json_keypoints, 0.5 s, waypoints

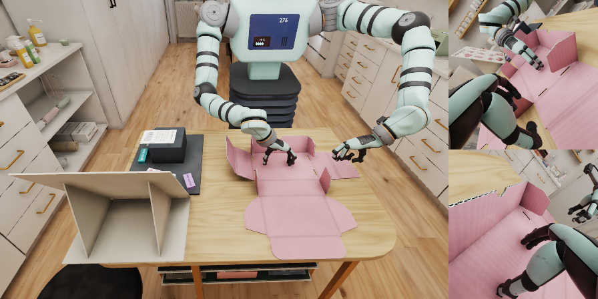R 489 -14 14, 1 1 -100, 0 100 1, 70, tips 14 -4 104, 18 79 105, 4 80 104. L 550 177 67, 1 -14 -99, -3 99 -14, 28, tips 13 -11 91, 13 -67 92, 5 -37 62. Base. Camera 1079 -215 565, -77 2 -64, 3 100 0
{"right": {"points": [486.8, -15.6, 133.6, 488.9, -59.2, 13.0, 488.4, 31.3, 14.2], "thumb": [13.7, -3.7, 103.9], "index": [18.0, 79.2, 105.3], "middle": [3.6, 79.6, 104.4]}, "left": {"points": [548.4, 194.5, 186.1, 549.4, 201.0, 63.9, 550.7, 153.3, 70.9], "thumb": [12.9, -11.1, 90.9], "index": [13.0, -67.2, 91.5], "middle": [5.3, -36.7, 62.4]}, "base": [0.0, 0.0, 0.000]}

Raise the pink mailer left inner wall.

{"right": {"points": [487.4, -15.8, 120.4, 488.4, -60.0, 0.4, 488.0, 28.2, 0.4], "thumb": [12.7, -0.1, 104.3], "index": [18.1, 80.2, 105.3], "middle": [3.8, 79.3, 105.5]}, "left": {"points": [503.0, 251.5, 133.2, 502.9, 257.9, 11.0, 503.0, 210.1, 18.0], "thumb": [13.0, -11.0, 90.8], "index": [12.8, -67.4, 91.5], "middle": [5.3, -36.7, 62.5]}, "base": [0.0, -0.1, 0.000]}
